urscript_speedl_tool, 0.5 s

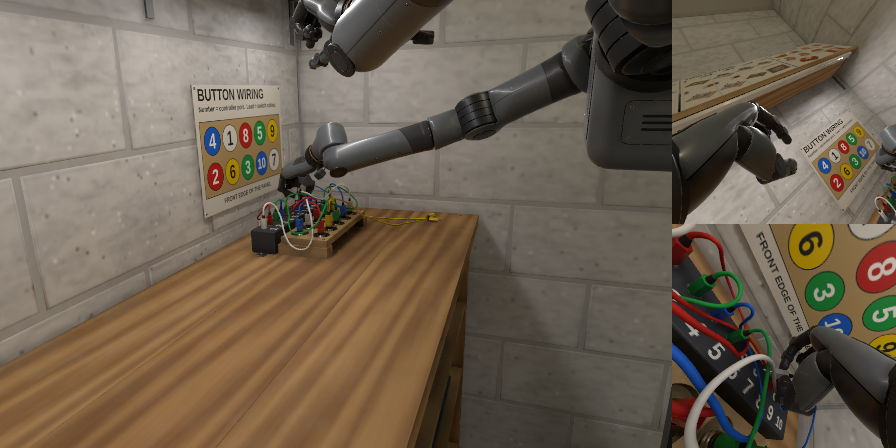R -114 275 1297, 1 88 48, -95 -14 28, 0, tips 17 34 107, 25 56 109, 6 45 64, -14 43 56. L -38 -67 812, -47 57 68, 32 82 -47, 12, tips 17 -27 123, 25 -66 125, 6 -43 74, -13 -40 66. Base. Camera 1226, -1 27 96, 100 2 0

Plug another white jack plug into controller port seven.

speedl(in_tool([0.001, -0.001, -0.001, 0.00, 0.00, 0.00]), a=5) # right
rq_move(254) # right
set_thumb([0.000, 0.000, 0.000]) # right
set_index([0.000, 0.000, 0.000]) # right
set_middle([0.000, 0.000, 0.000]) # right
set_ring([0.000, 0.000, 0.000]) # right
speedl(in_tool([0.000, 0.000, 0.000, 0.00, 0.00, 0.00]), a=5) # left
rq_move(223) # left
set_thumb([0.000, 0.000, 0.000]) # left
set_index([0.000, 0.000, 0.000]) # left
set_middle([0.000, 0.000, 0.000]) # left
set_ring([0.000, 0.000, 0.000]) # left
set_base([0.000, 0.000, 0.000])
